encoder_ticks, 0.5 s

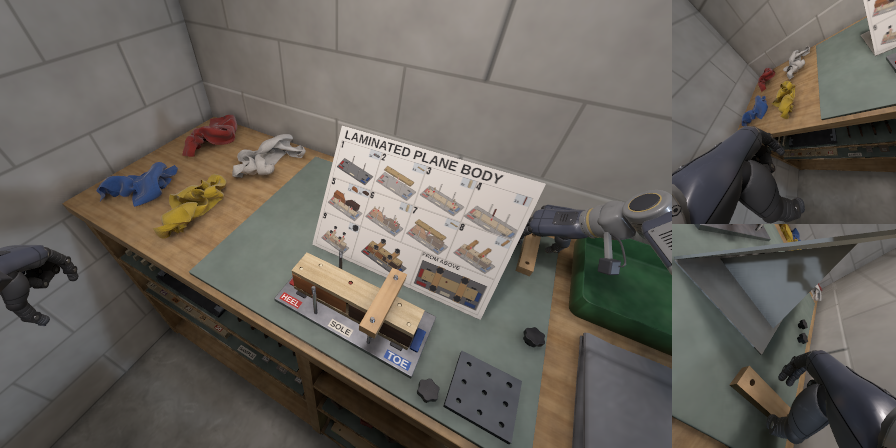R joints 59 72 -83 40 111 -59 -98, 606 -475 61, 29 -18 -94, 52 85 0, 49, tips 15 15 124, 23 79 125, 6 79 125, -10 40 66, -22 39 60. L joints 103 67 -74 106 74 -74 -4, 393 458 182, 0 0 -100, -100 0 0, 44, tips 15 -6 124, 15 -87 125, 6 -44 74, -10 -40 66, -21 -39 59. Torso joints 638. Base. Head 0 46. Camera 113 0 640, 69 0 -72, 0 -100 0
2722,2869,1101,2506,3315,1379,936,49,15,15,124,23,79,125,6,79,125,-10,40,66,-22,39,60,3222,2814,1210,3252,2890,1206,2002,44,15,-6,124,15,-87,125,6,-44,74,-10,-40,66,-21,-39,59,638,0,0,2048,2047,2571

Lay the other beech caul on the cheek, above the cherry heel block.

2708,2844,1109,2473,3307,1390,903,37,15,21,124,23,73,125,6,73,125,-10,41,65,-22,39,60,3222,2814,1210,3252,2890,1206,2002,44,15,-6,124,15,-87,126,6,-44,74,-10,-40,65,-21,-39,59,638,0,0,2048,2047,2571
